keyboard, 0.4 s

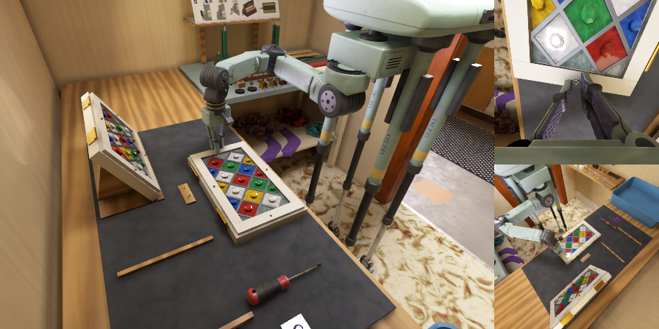R -90 554 829, 1 100 0, -79 1 -62, 15. Base. Camera 622, 2 61 79, 100 -3 0

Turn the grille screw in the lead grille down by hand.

> a2 r1 s5 q49
